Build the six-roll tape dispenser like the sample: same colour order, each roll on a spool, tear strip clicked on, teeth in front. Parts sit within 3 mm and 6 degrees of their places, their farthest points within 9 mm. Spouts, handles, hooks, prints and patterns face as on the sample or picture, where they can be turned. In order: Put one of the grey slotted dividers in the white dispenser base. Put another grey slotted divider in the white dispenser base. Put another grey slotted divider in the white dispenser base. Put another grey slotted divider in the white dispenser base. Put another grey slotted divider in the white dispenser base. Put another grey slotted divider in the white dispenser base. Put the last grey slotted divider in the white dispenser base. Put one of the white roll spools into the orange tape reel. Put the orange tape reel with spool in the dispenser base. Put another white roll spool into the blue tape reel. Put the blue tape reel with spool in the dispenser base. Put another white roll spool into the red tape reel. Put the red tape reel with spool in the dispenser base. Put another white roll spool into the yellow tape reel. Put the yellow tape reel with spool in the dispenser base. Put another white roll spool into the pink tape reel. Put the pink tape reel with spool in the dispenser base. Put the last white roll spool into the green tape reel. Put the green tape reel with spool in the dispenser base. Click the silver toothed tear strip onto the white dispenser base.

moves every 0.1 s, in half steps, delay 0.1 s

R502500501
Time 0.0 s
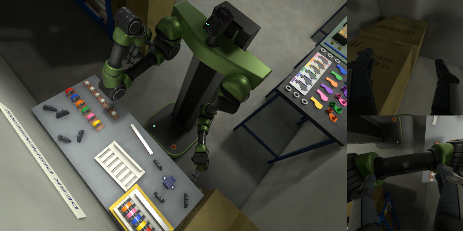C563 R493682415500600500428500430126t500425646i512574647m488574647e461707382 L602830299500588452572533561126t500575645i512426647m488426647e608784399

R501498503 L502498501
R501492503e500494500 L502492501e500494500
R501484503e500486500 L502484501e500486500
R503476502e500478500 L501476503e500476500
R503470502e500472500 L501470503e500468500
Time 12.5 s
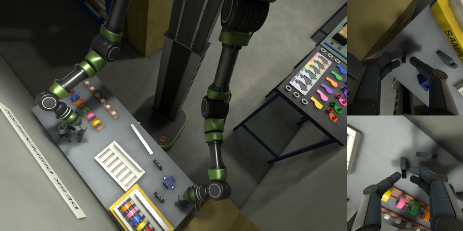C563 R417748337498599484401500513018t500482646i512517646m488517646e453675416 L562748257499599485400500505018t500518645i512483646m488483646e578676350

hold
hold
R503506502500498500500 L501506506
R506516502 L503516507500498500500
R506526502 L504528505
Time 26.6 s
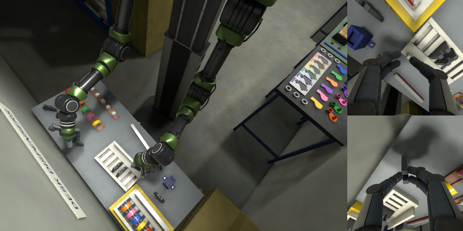C563 R421747322496599488496512599007t500488645i512513647m488513646e464681421 L507742290501599486400502508017t500518645i512483647m488483647e564685374

R593490461501454503500 L560498463498454499500
R593492461501456503500 L556500456498454499500
R593494461501456503500 L550502449500454500500
R593494461501454503500 L544504445499454502500
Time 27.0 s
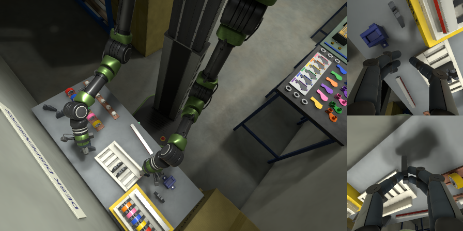C563 R437745315497599488468510594007t500488645i512513647m488513646e466680417 L517741284504599486402501480017t500518645i512483647m488483647e567685375

R593496461501454503500 L540506443497454501500
R593494461499454504500 L534508441497454501500
R592496463499456504500 L531510439497454501500
R583498466499460504500 L523518441498454499500
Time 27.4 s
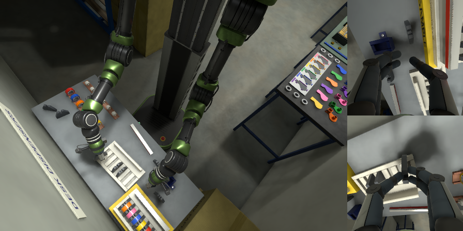C563 R453745307498599488443508582007t500488645i512513647m488513646e469677411 L525743274507599487411501454017t500518645i512483647m488483647e566684370

R571502473499466502500 L518524445498456499500
R545510482499478502500 L511528455498462499500
R521518494500488500500 L507526468497470501500
R506516502 L503516485
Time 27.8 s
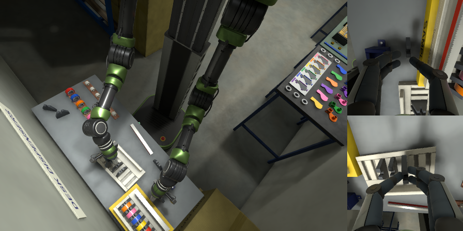C563 R466745302498599487427507568007t500488645i512513647m488513646e472674404 L528747263511599489427501432017t500518645i512483647m488483647e564681363

hold
hold
L499498504
hold
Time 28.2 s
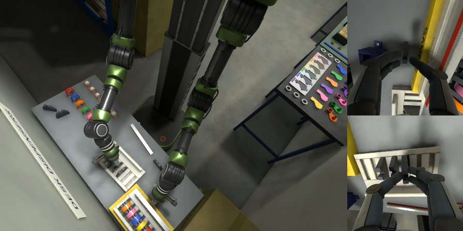C563 R467748301498599488426507567007t500488645i512513647m488513646e472673403 L529749261511599489432500427017t500518645i512483647m488483647e563680361

Rt500507497i500493497
hold
hold
hold
hold
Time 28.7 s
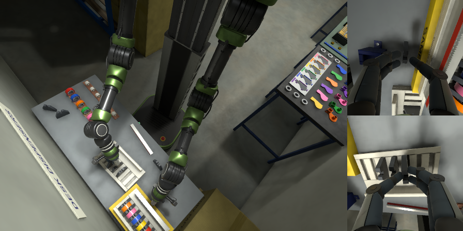C563 R467748301498599488426507567007t500488645i512512646m488513646e471673403 L529749261511599489432500427017t500518645i512483647m488483647e563680361

hold
L499498504
R498498503
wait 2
R501498503
hold
L499498502500498500500
R499504504501502503500 L499504502
R500508507501502506500 L499512502
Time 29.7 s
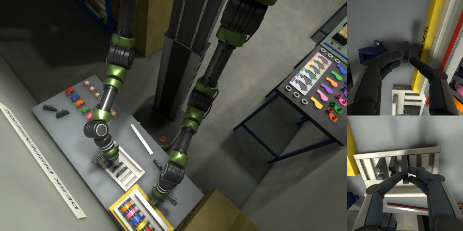C563 R467748302498599488426507567007t500488645i512512646m488513646e471673403 L529749261511599489432500427017t500518645i512483647m488483647e563680361

R500512507 L500520500
R502512508 L500524500
R503508509499500502500 L501524503
R505506511500500500500 L501520503
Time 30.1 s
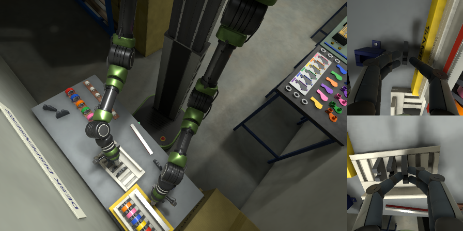C563 R467750302496599488426505567007t500488645i512512646m488513646e472673403 L529753261512599490432500426017t500518645i512483647m488483647e563680360

R502506504507500493500 L501512503
R495508497516500484500
R492508494514500486500
R493508496
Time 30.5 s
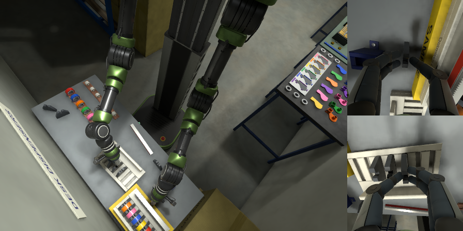C563 R467751303499600492426505568007t500488645i512512646m488513646e471671400 L529756261511599490433500426017t500518645i512483647m488483647e563680359

R497506501504500498500
Rt500506498m500493497
hold
hold
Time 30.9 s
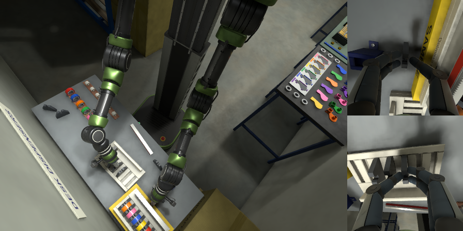C563 R466753302503600496427505568007t500488645i512512646m488512646e469667396 L529756261511599490433500426017t500518645i512483647m488483647e563680359

hold
hold
hold
L499498502
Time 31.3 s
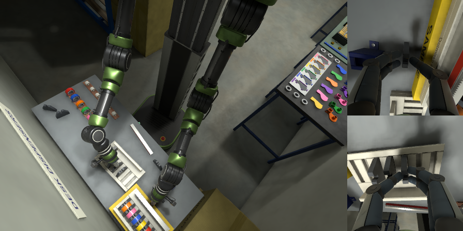C563 R466753302503600496427505568007t500488645i512512646m488512646e469667395 L529756261511599490433500426017t500518645i512483647m488483647e563680359

hold
hold
R501496503t500505498i500495498m500495498 L499498502t500496500i500505500m500505500
R501494503t500502499i500498499m500498499 L499500502m500506500
R501484503t500499500i500501500m500501500 Lt500496500i500505500
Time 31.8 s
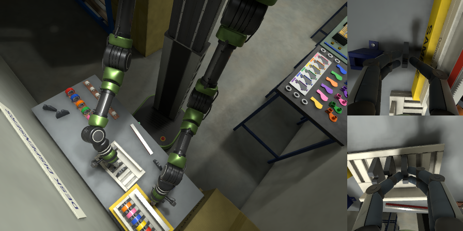C563 R466753302503600496427505568007t500488645i512512646m488512646e469667396 L529756261511599489433500426016t500517645i512484647m488484647e563680359

R497474505t500498500i500502500m500502500 Lt500496501i500506500m500506500
R487466513500504500500t500497500i500503500m500503500 Lt500501500i500506500m500501500
R472466524500508500500t500497500i500503500m500503500 L501496503t500497499i500502499m500503499
R447468544500516500500t500497500i500502500m500502500 L501486503t500493496i500503497m500505497
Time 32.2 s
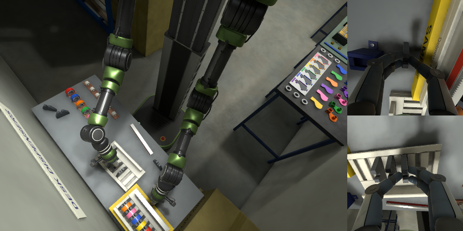C563 R466749302503600496427505568011t500486645i512514646m488514646e469669398 L528756261511599489432500426009t500515646i512489648m488489648e563679359

R423472562500522500500 L499472504500502500500t500490496i500504497m500506497
R404478575502526501500i500501500 L497452505500516500500i500506497
R395482582502528501500t500499500m500501500 L492436509502530501500m500506498
R392488582502530501500 L485426512502542501500
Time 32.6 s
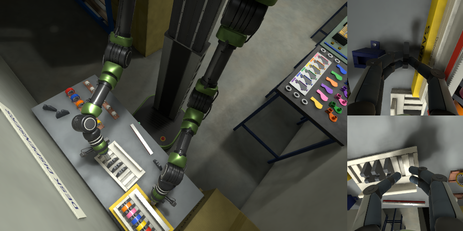C563 R454745311502600496435505576016t500483645i512516646m488516646e467676409 L528752261511599489431500428007t500513645i512489646m488489647e563680360

R392490582502530501500 L476426515503546502500
R392492582502530501500 L468430519503548502500
R392492582502530501500 L461434522503548502500
R394494583502530501500 L453440527503548502500
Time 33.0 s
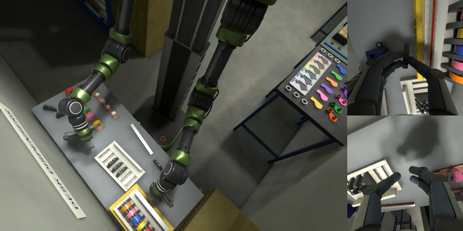C563 R435743325501600496450504587018t500482645i512517646m488517646e465680420 L525740263507599488414500448007t500513645i512489646m488489647e564680361

R392494582502530501500 L450446529504548501500
R394496583502528501500 L443454532504548501500
R392498582502528501500 L439462534504548501500
R394500583503528502500 L436470534504546501500
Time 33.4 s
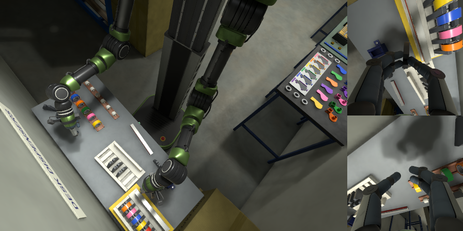C563 R416742339501600497466503594018t500482645i512517646m488517646e462682427 L516730268503599488403500476007t500513645i512489646m488489647e562680359

R392502582503530502500 L435476536504546501500
R392502582503530499500 L434484538504546501500
R392504582503530499500 L431492538504548501500
R395508582502530501500 L432504537504548501500
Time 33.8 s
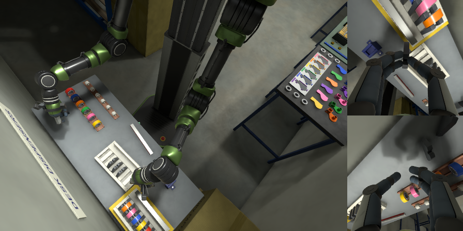C563 R397742354500600498484502599018t500482645i512517646m488517646e458682431 L504726274500600490400501504007t500513645i512489646m488489647e558678357

R396514580502530501500 L435514536503548499500
R402522574502528501500 L441528535503548499500
R414530568502526501500 L446540531503546499500
R437530552502520501500 L453552527504546501500
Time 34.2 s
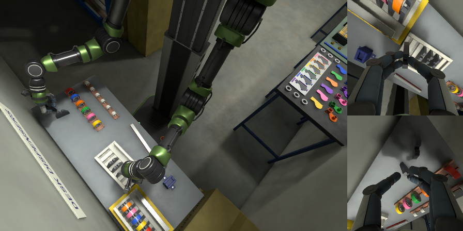C563 R379745367500600499502501600018t500482645i512517646m488517646e451681433 L492728280498600492405501533007t500513645i512489646m488489647e553675354

R459526533502514501500 L465560520504546501500
R479514517 L477566516503546499500
L487566508503542499500
L497556505500528500500
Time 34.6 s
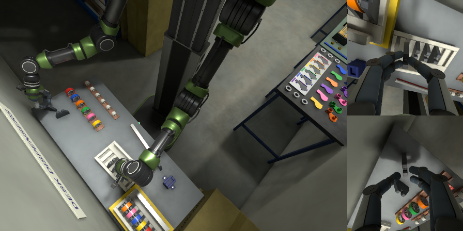C563 R369750374501600499511500599018t500482645i512517646m488517646e446679434 L485739284497600495418500558007t500513645i512489646m488489647e547670349

L501540503500514500500
L504522505
L503508502
hold
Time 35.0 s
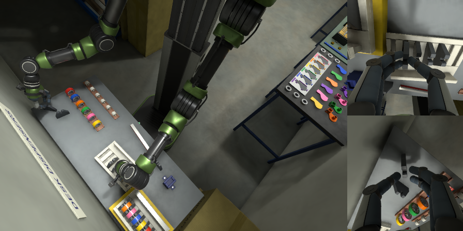C563 R369750375500600500512500599018t500482645i512517646m488517646e446679434 L484747284497600496426501568007t500513645i512489646m488489647e544666345

hold
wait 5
R504498501 L503498502m500507497
hold
hold
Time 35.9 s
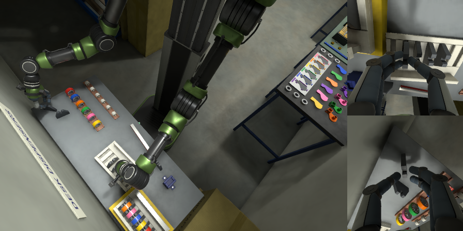C563 R369750375500600500512500599018t500482645i512517646m488517646e446679434 L484747284497600496426501567007t500513645i512489646m488489647e544666345

R503496499
L503498502
hold
R502500501
R502504501 L504502501500502500500
R501510498500502500500 L507506497
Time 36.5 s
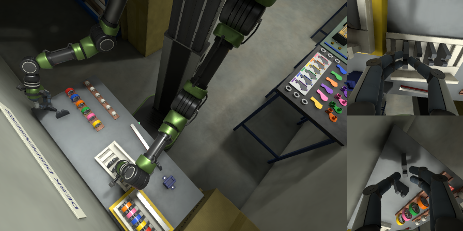C563 R369750374500600500512500599018t500482645i512517646m488517646e446679434 L484748284497600496426501567007t500513645i512489646m488489647e544666345

R501518498 L505510496499502497500
R501522498 L502510497
R502522501 L498508496
R502518501 L496504495499500502500
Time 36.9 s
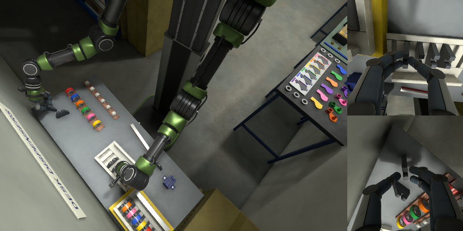C563 R369753374500600500512500599018t500482645i512517646m488517646e445679433 L485750283498600496427501568007t500513645i512489646m488489647e543664343

L500506500492500509500
L507508507483500515500
L511510512484500513500
L511508509
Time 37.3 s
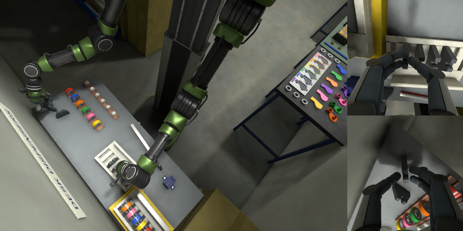C563 R369756374500600500512500599018t500482645i512517646m488517646e445678433 L485751283493599490427502568007t500513645i512489646m488490646e544666345

hold
L503504502499500502500
hold
hold
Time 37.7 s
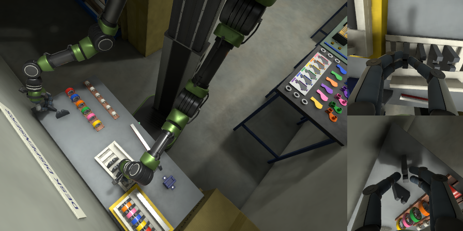C563 R369755374500600500512500599018t500482645i512517646m488517646e445678433 L485752284491599488427502568007t500513645i512489646m488490646e547670349

hold
R503500502t500504500i500496500m500496500 Lt500495498i500505498m500505498
Rt500505500 L503494502t500498499i500502499m500502499
Ri500496500m500496500 L503484502t500501500i500499500m500499500
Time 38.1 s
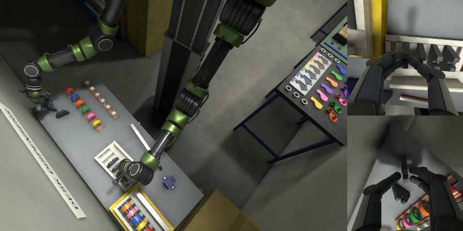C563 R369756374500600500512500599014t500484645i512515646m488516646e445678433 L485752284491599488427502568007t500513645i512489646m488489646e547670349

Rt500505500i500495500m500495500 L503474502500498500500t500502500i500498500m500498500
Rt500502500m500495500 L509466504500492500500t500503500i500496500m500497500
Ri500499499m500499499 L516464508500482500500m500497500
R503486502t500505497i500497498m500497498 L529470514502470501500i500497500m500496500
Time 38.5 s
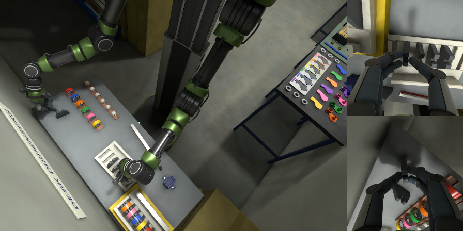C563 R369756374500600500512500599009t500486646i512512647m488512647e445678433 L486748284491599487425502566012t500516645i512486646m488487646e548672351

R504472501500498500500t500508496i500495498m500496498 L538478518502460501500i500498500
R508444496500492500500t500509496i500494498m500494498 L544486520500454500500t500501500
R521422487500484500500t500507497 L548490522500452500500
R542412470499478497500 L547492524499452502500
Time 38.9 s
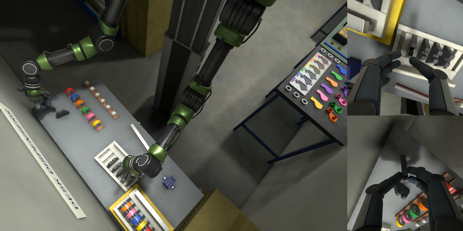C563 R370750374500600500510500600007t500488645i512512646m488513646e446679433 L492745287494599486411501547016t500517645i512484646m488484646e554678359

R567414453499472497500 L548494522499454502500
R587428438501470496500 L548496522499454502500
R598446428501470496500 L548498522500452500500
R606464424501470496500 L548500522500452500500
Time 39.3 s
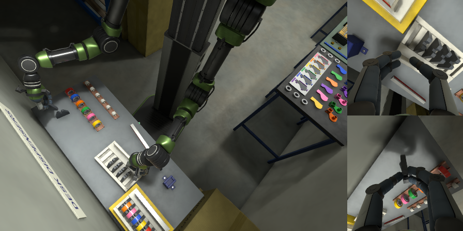C563 R381736365502600500493500600007t500488645i512512646m488513646e450680432 L500744291498599485402501520017t500518645i512483646m488484647e561683370

R610478422501470496500 L548500522500452500500
R611488420501470496500 L548502522500454500500
R611496420501470496500 L548502522500454500500
R611502420501470496500 L548504522499454502500
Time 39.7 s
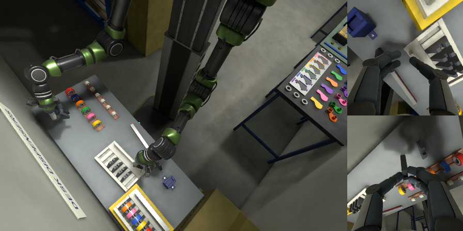C563 R400733351504600501475500597007t500488645i512512646m488513646e455681429 L509744294502599485400501491017t500518645i512483646m488483647e567686379

R611506420501470496500 L546504521497454501500
R608510421501470496500 L546506521498452499500
R610514422501470496500 L545508523498452499500
R610518422501470496500 L543512522500452500500
